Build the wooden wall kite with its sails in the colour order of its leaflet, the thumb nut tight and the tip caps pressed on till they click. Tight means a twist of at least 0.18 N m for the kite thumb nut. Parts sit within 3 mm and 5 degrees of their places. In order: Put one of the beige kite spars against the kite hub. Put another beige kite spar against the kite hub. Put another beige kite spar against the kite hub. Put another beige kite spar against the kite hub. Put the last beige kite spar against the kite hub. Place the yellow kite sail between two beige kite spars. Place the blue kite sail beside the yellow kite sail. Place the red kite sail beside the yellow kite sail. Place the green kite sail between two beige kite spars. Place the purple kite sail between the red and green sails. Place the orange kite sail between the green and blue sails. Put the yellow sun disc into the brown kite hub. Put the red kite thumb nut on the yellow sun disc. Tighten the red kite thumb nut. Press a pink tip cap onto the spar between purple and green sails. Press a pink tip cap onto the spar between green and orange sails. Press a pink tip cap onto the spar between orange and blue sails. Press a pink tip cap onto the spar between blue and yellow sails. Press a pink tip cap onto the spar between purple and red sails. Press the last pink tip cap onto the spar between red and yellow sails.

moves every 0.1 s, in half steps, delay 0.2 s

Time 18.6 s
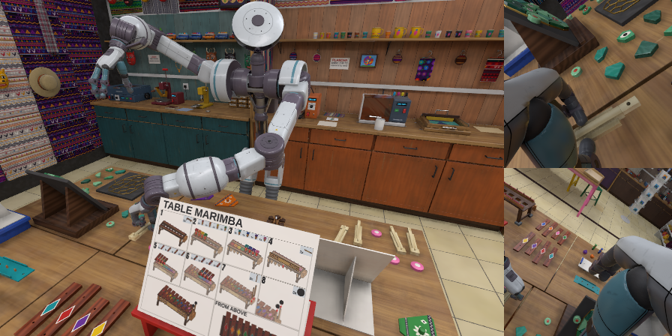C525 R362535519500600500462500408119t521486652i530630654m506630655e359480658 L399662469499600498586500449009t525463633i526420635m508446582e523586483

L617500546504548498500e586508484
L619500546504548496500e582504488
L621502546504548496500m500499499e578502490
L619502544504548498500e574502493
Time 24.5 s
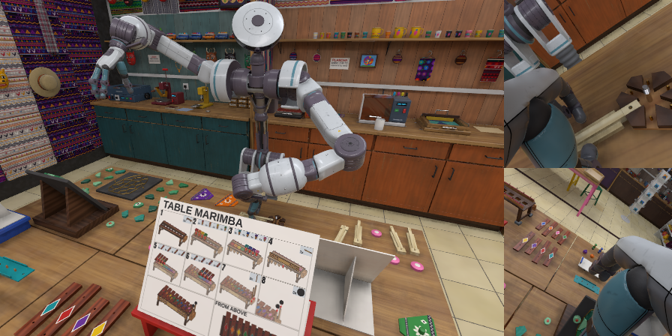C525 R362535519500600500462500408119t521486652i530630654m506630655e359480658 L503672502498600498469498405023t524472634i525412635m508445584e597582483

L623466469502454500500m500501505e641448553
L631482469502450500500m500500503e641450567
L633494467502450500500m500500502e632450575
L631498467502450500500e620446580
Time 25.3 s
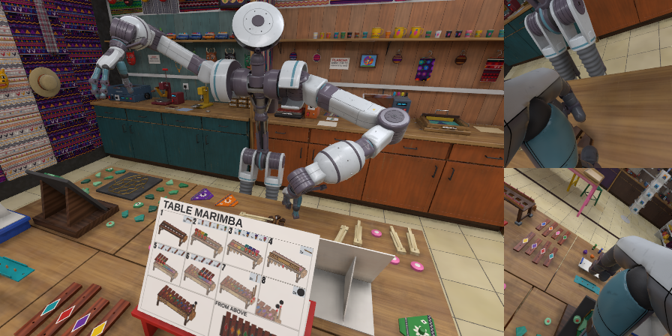C525 R362535519500600499462500408119t521486652i530630654m506630655e359481658 L550662490500600499532499405024t524473633i525411635m508446593e647560509

L631500467500450500500
L629500467502450500500
L629500467500452500500
L627502467500452500500
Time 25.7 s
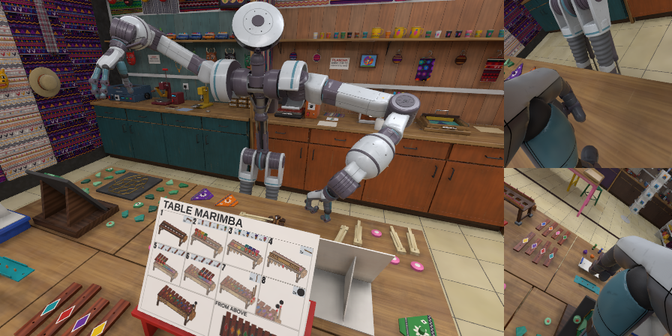C525 R362535519500600500462500408119t521486652i530630654m506630655e359481658 L578662483500600500563500423024t524473633i525411635m508446593e661548526

L625504469500452500500
L615506472498456500500
L588512480498468500500
L554516487498480500500
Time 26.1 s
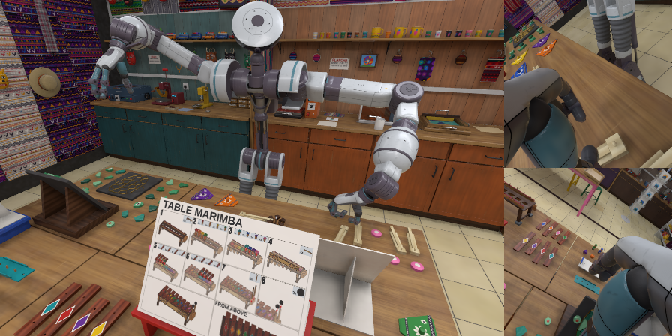C525 R362535519500600500462500408119t521486652i530630654m506630655e359481658 L604662476500600501586501449024t524473633i525411635m508446593e667539536

L524512494500490498500
hold
hold
L498500500
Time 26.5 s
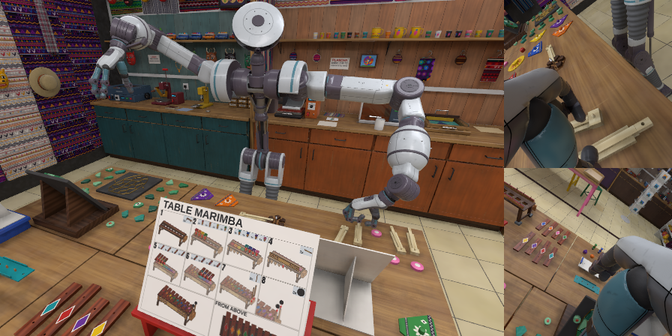C525 R362535519500600500462500408119t521486652i530630654m506630655e359481658 L614665474500600501592500462024t524473633i525411635m508446593e668538537

hold
hold
L506524498t500497500i501503500
L512548498500502500500t500498500i500502500
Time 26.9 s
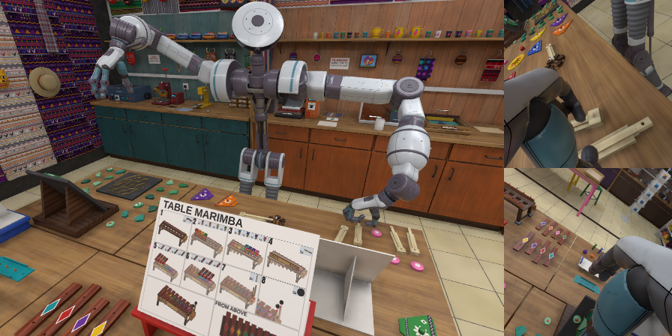C525 R362535519500600500462500408119t521486652i530630654m506630655e359481658 L614665474500600500592500461024t524473633i525411635m508446593e668538537

L512554498t500499500i500501500
L508544498i500501500
L504528498t500497499i501504499m500500498
L504516500t499500500i500500501m500500501
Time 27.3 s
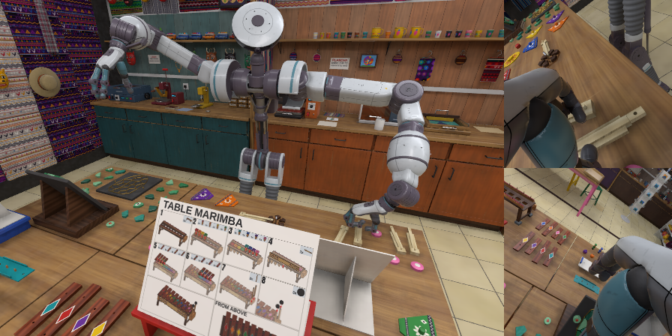C525 R362535519500600500462500408119t521486652i530630654m506630655e359481658 L616673473500600501592500461021t524471633i525413635m508446593e666543534

L510510498t500498500i500502500m500500499
L512508496t500500501i500499501m500500501
L512512496i500499500
L508512496
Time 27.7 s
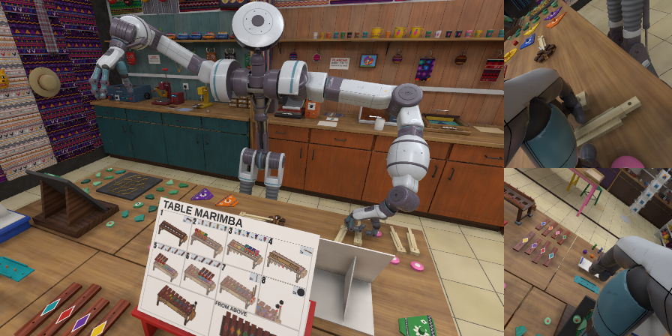C525 R362535519500600500462500408119t521486652i530630654m506630655e359481658 L618677473500600500592500461018t524470633i525415635m508446592e665545532

L504508498
hold
hold
Lt500496500i500503501
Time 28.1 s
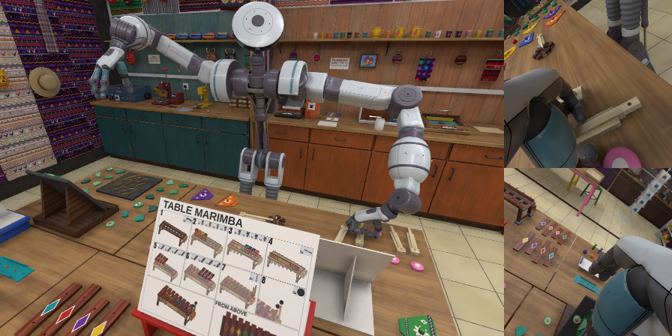C525 R362535519500600500462500408119t521486652i530630654m506630655e359481658 L619679472500600500592500461019t524470633i526414635m508446593e665546532

Lt500495500i500504501
L502502498i500504501
Li501505500
Lt500499500i501505500
Lt500501500i500500501
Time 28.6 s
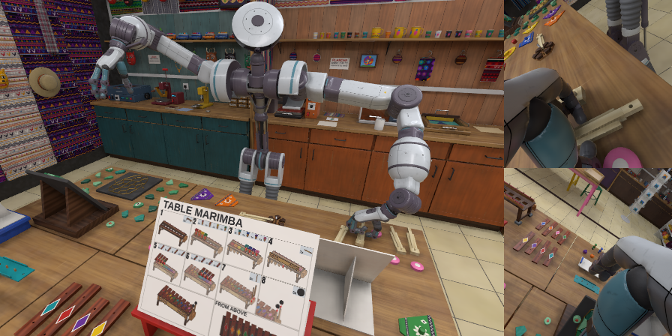C525 R362535519500600500462500408119t521486652i530630654m506630655e359481658 L619679472500600500592500461013t524465634i526417635m508446593e665546532

Lt500500499i500501500m500500499
Lt500496498i500504498m500500496
Lt501493497i501507497
Lm500500496
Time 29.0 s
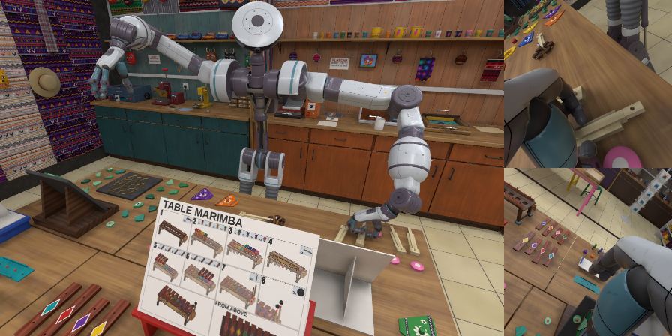C525 R362535519500600500462500408119t521486652i530630654m506630655e359481658 L619679472500600500592500461012t524466633i526419635m508446592e665546532

L500486500t501493498i501508498m500500496
L500460500m500500496
L480434498500496500500t500493498m500500496
L446424497500488500500t500492498i501508497m500500496
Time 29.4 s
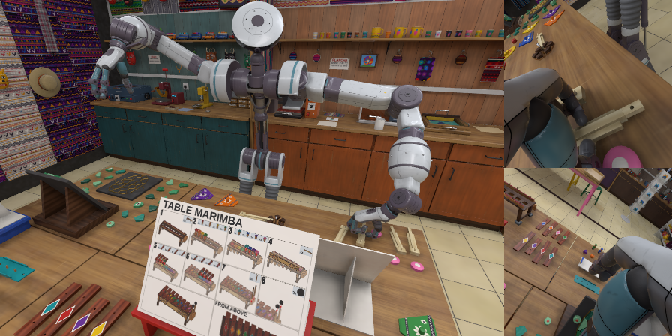C525 R362535519500600500462500408119t521486652i530630654m506630655e359481658 L619677472500600500592500461010t525464633i526421635m508446586e666544533

L412438496500482500500
L390462494500478502500t501492497m500500496
L378484492500476502500
L374496493500476502500
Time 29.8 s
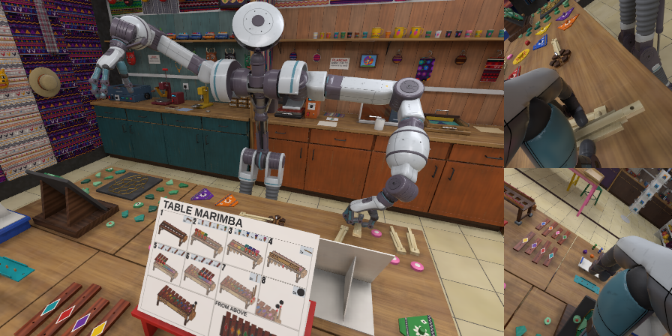C525 R362535519500600500462500408119t521486652i530630654m506630655e359480658 L606663471501600500595499469010t524464633i526421635m508446582e667539536

L374500493498476502500m500499499
L374502493498474502500
L374500493498474502500e477530462
L374500493498474502500e473528457
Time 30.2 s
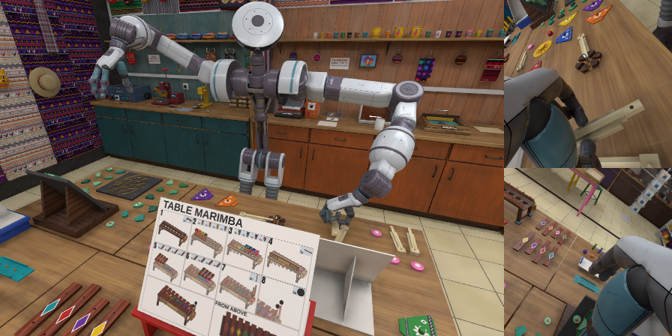C525 R362535519500600500462500408119t521486652i530630654m506630655e359480658 L580662470500600500599500487010t525464633i526421635m508445579e664544531

L370500491498474500500
L370508495500474500500
L380516492498476502500
L392532494498478502500
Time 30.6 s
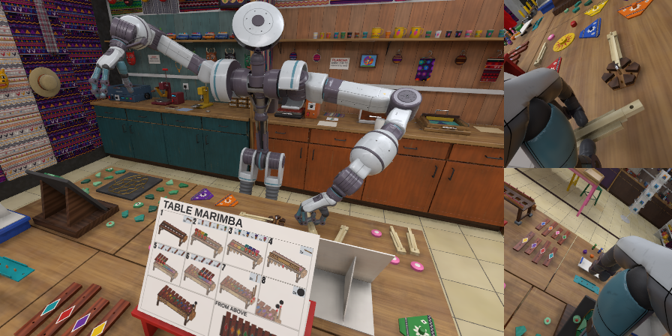C525 R362535519500600500462500408119t521486652i530630654m506630655e359480658 L554662469501600501600499506010t525464633i526421635m508445579e658552521

L422544498498484502500
L462548501
L492538500
L502522500
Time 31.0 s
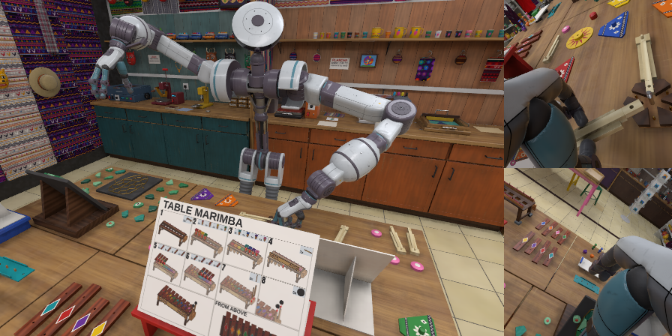C525 R362535519500600500462500408119t521486652i530630654m506630655e359480658 L534669468500600501598500519010t525464633i526421635m508445579e649561512

L502506500498500500500
hold
hold
hold
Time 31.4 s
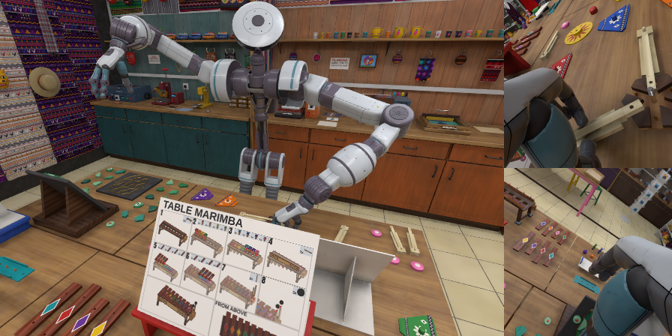C525 R362535519500600500462500408119t521486652i530630654m506630655e359480658 L534672468500600500598500519010t525464633i526421635m508445579e649562512

L494508502500492500500
L490512506500486500500e496502496
L492508506500488500500
hold
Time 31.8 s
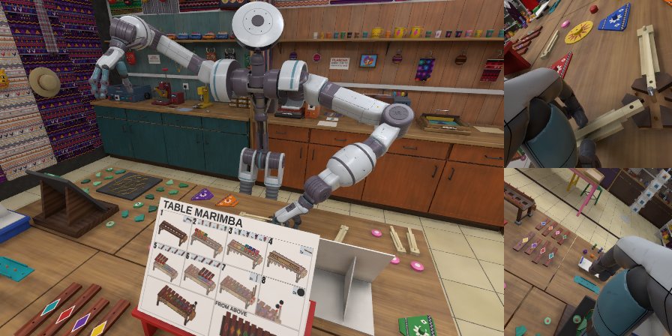C525 R362535519500600500462500408119t521486652i530630654m506630655e359480658 L533673468500600500597500523010t525464633i526421635m508445579e648562511

hold
hold
L502506500500502504500
L502510500502504508500t500493498i501509496
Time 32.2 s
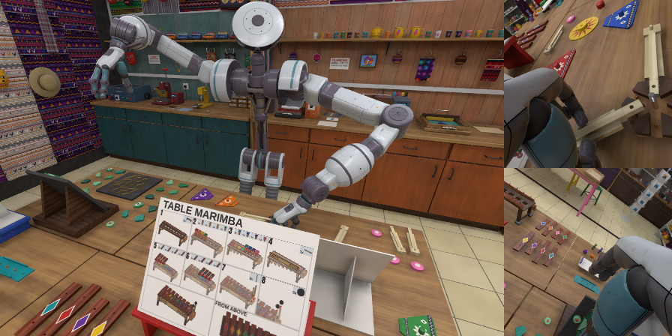C525 R362535519500600500462500408119t521486652i530630654m506630655e359480658 L532674468500600500596500526010t525464633i526421635m508445579e648562511

L502512500
L500510500
L498508500
L496506500
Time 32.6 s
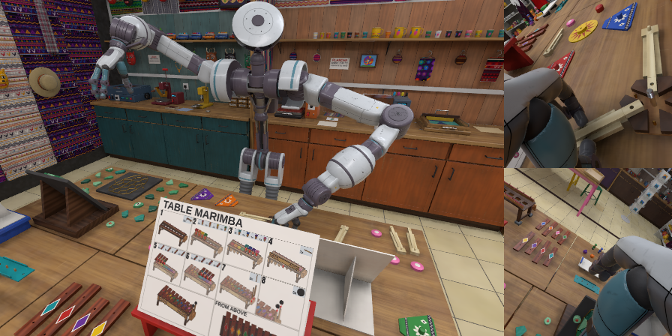C525 R362535519500600500462500408119t521486652i530630654m506630655e359480658 L532676468496600501597503525010t525464633i526421635m508445579e648563511

L496504500
L498506500
L502510500
L504512500
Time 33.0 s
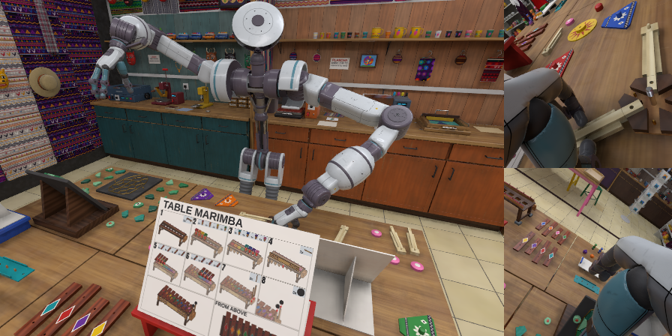C525 R362535519500600500462500408119t521486652i530630654m506630655e359480658 L532677469496600501597503525010t524464633i526421635m508445579e647563511

hold
hold
L502506500
hold
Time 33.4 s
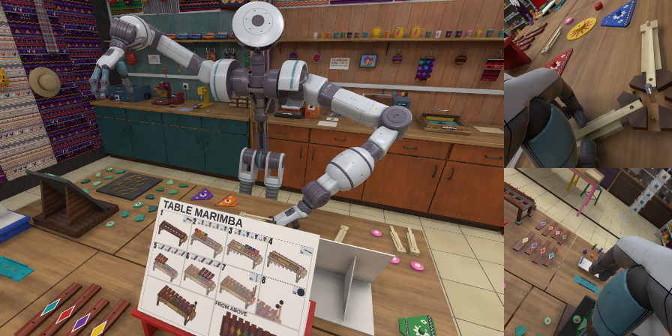C525 R362535519500600500462500408119t521486652i530630654m506630655e359480658 L532678468496600501597503525010t524464633i526421635m508445579e647564511

Lt500495499i501507497
Lt500498499i500502499
L502504500t500501500i500499500
L502502500
L502500500t500501500
L500498500t500501500i500499500
L500496500t500504500i499497500
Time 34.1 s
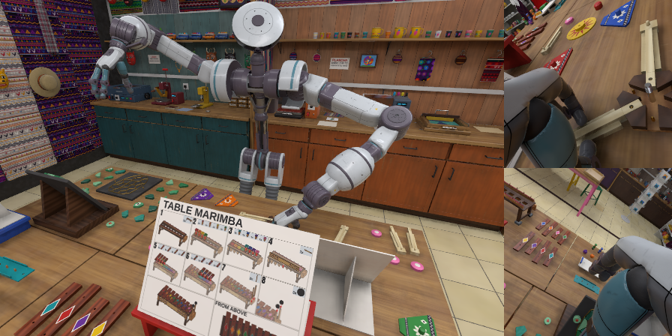C525 R362535519500600500462500408119t521486652i530630654m506630655e359480658 L532678468496600501597503525012t524465633i526420635m508445579e647564511

L500492500t500508502i499492500m500501504
L500484500t500508500i499492500m500501508
L502464500t500504500m500502509
L514444500t500500499m500500508
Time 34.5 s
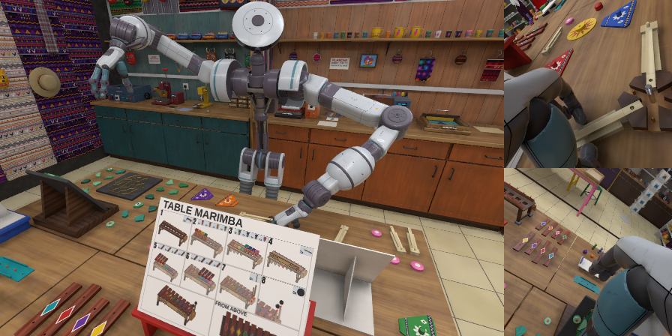C525 R362535519500600500462500408119t521486652i530630654m506630655e359480658 L532676469496600501597503525023t524473634i525412635m508446583e648563511

L552438497500506498500t500499500m500500506
L590446496500512498500m500499504
L616464494502516500500
L624480494502518500500
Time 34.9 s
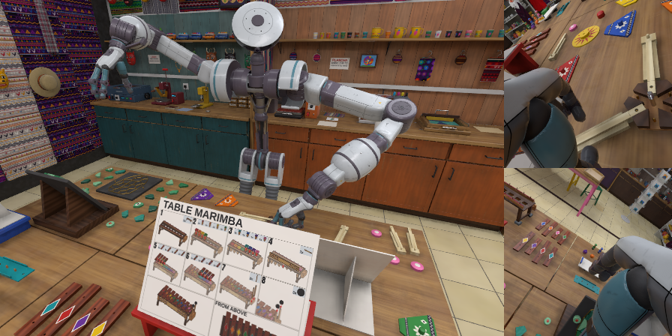C525 R362535519500600500462500408119t521486652i530630654m506630655e359480658 L542665468497600500598502521024t524473633i525410635m508446592e655554518

L628492493502518500500
L628496491502516500500
L630502491502516498500
L630502491500518498500
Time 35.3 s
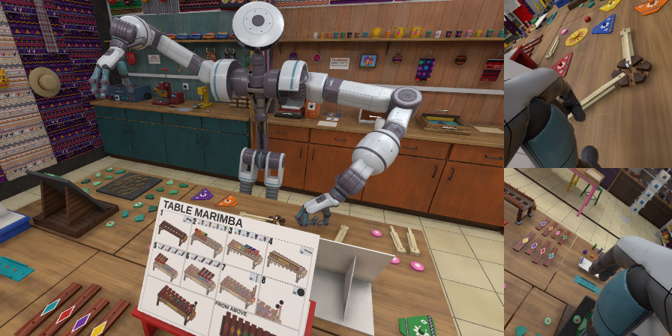C525 R362535519500600500462500408119t521486652i530630654m506630655e359480658 L568662466497600501600503509024t524473633i525410635m508446593e663545529

L630502493500518498500
L630500493502516498500
L628500491502516498500
L628500491502516498500
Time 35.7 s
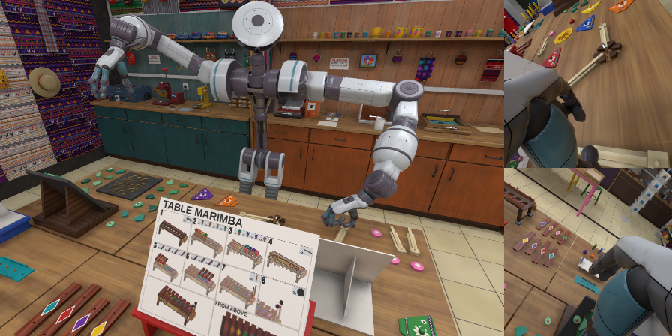C525 R362535519500600500462500408119t521486652i530630654m506630655e359480658 L599662464498600500600502495024t524473633i525410635m508446593e667540536

L628502491502516498500
L628502491500518496500
L628502493500518496500
L630502493500516498500
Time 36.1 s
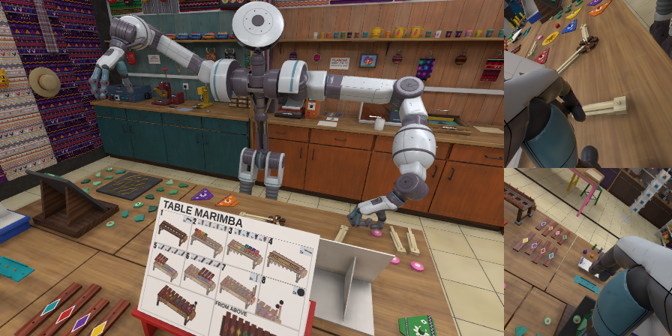C525 R362535519500600500462500408119t521486652i530630654m506630655e359480658 L622662463498600500599502484024t524473633i525410635m508446593e668538538

L630504493502516498500
L628506493502516496500
L622512494502516496500
L612516494500514496500
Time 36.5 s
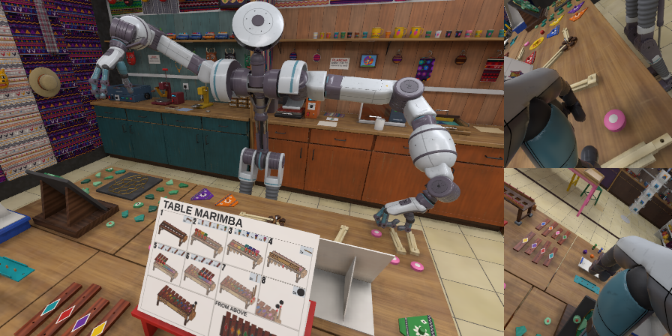C525 R362535519500600500462500408119t521486652i530630654m506630655e359480658 L649662461498600500596502472024t524473633i525410635m508446593e667540536

L578526496500510496500
L544530497502506496500
L516524500
hold
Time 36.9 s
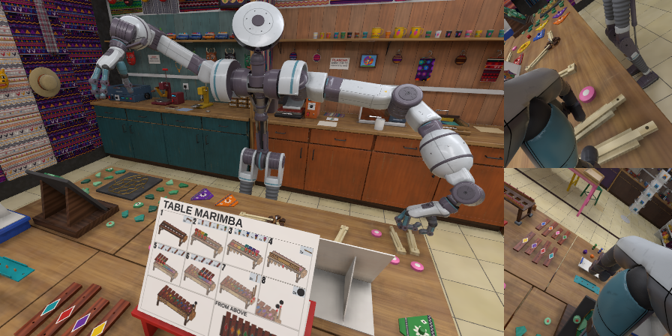C525 R362535519500600500462500408119t521486652i530630654m506630655e359480658 L666666460499600500594501465024t524473633i525410635m508446593e664547531

hold
hold
L504514500500504500500t500498500i500502500
L506530498500506500500t500499500i500501500
